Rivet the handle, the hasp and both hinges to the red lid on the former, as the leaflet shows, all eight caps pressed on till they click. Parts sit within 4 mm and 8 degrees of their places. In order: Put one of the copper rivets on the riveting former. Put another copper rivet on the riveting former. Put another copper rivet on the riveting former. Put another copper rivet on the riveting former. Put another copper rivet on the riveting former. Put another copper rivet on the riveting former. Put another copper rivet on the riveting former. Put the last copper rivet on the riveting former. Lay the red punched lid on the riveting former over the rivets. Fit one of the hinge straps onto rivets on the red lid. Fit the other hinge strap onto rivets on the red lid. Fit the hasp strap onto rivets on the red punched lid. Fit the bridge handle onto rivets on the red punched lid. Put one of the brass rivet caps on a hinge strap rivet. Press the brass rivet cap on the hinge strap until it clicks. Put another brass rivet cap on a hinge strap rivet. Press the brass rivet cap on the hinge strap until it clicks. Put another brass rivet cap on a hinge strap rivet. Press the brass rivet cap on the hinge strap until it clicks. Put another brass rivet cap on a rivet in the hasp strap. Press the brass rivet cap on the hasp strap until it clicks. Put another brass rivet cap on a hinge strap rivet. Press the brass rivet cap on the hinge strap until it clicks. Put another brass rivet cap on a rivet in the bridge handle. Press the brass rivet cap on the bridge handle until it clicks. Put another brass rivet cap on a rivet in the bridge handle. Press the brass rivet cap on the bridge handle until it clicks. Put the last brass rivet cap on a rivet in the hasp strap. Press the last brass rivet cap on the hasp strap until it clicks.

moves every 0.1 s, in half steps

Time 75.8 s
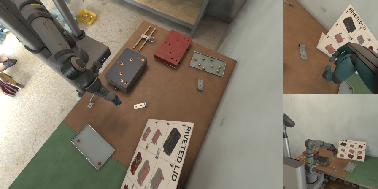C569 R464640295511599495575489435006t514526590i515553592m506536562e395568371

R432510428498578499500
R429512429497578501500
R426514430497578501500
R424516431497578501500
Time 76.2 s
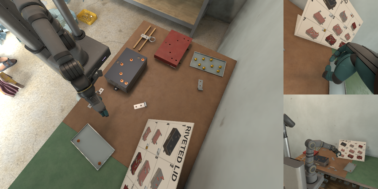C569 R454642284508599492544489411006t514526590i515552592m506536562e396568370

R421518432497580501500
R419518434497580501500
R416520435497580501500
R414522434497580501500
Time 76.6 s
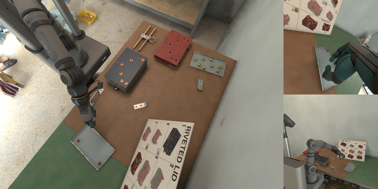C569 R443645276505599489511489401006t514526590i515552592m506536562e398568366

R413522436497580501500
R413524436499580502500
R416526439499580502500
R419530443499580502500
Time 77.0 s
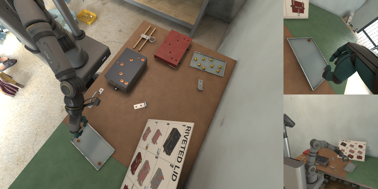C569 R429649265499599488466488407006t514526590i515552592m506536562e403571358

R428538448499580502500
R437548454499576502500
R447564460499558502500
R455580467499536502500
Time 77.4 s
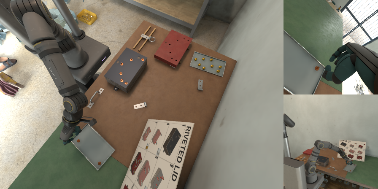C569 R419655257494599489433488427006t514526590i515552592m506536562e409576347

R468584477
R480580486
R490556494
hold
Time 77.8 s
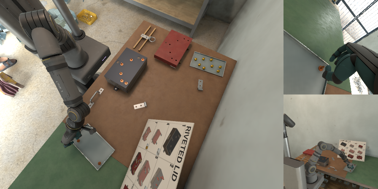C569 R415667254493599489428488432006t514526590i515552592m506536562e413581341

hold
R500504500
hold
hold
R500508500
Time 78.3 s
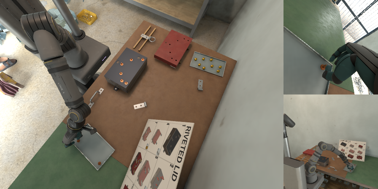C569 R415669254493599489428487432006t514526590i515552592m506536562e413581340

R501516498499500497500
R503522499
R503524499t500502501i500497500
R502520501t500504501i500494500
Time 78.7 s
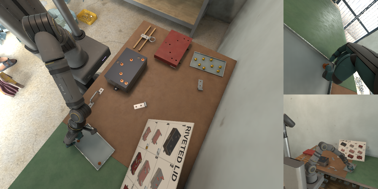C569 R415671254494599489428488432006t514526590i515552592m506536562e414582340

R500514500t500504500
Rt500504500i501494500
Rt500503500i501494499
Rt500498500i500499499
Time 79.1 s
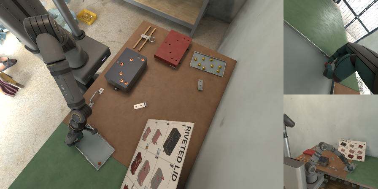C569 R415673254494599489428488432000t514530591i516546593m506536562e414583339

Rt500501498i500498498m500500499
Rt501502498m500500497
Rt501504498i501497498
Rm500500497
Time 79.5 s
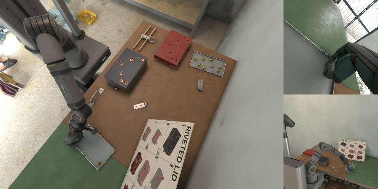C569 R415673254494599489428488432000t515530590i516545591m506537560e414583339

Rm500500497
R502496501t500502499i500497499
R505474504m500500498
R511452515500498500500
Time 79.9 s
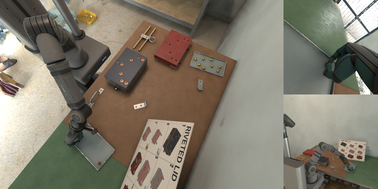C569 R415672254494599489428488432000t515530590i516545591m506537557e414583339

R532438545500490500500
R555438578500482500500
R573442604500476500500
R584448619502474501500
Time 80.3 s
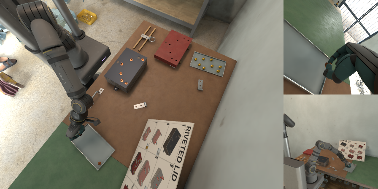C569 R420665261495599488432488428000t515530590i516545592m506537556e411576348

R586450624502472501500
R588452625502472501500
R588452627502470501500
R589456628502470501500
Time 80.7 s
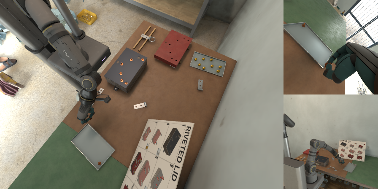C569 R434656281497599487444488418000t515530590i516545591m506537556e406570361

R591460628502470501500
R593464629502470501500
R592468631502470501500
R592474631502470501500
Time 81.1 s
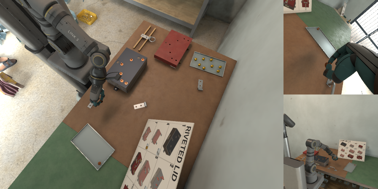C569 R447650301498599487457488410000t515530590i516545591m506537556e400568370

R592478633500470500500
R594484632500470500500
R594490634502470501500
R594494632502470501500
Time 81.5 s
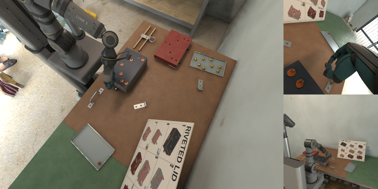C569 R461647321500599486472487405000t515530590i516545591m506537556e399568373

R594500632502470501500
R594504632503470499500
R592506631503470499500
R592508633503470499500
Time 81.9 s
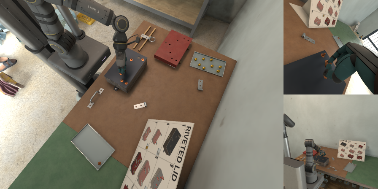C569 R474648340502599487487487402000t515530590i516545591m506537556e404569374

R591508630500470500500
R586512624500470500500
R570524601500476500500
R549536571501482498500
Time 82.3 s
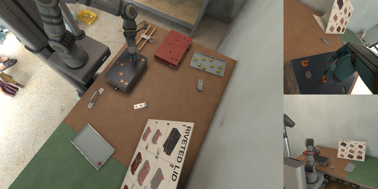C569 R487649359503599487502487401000t515530590i516545591m506537556e414571374

R528536539
R514528518
hold
hold
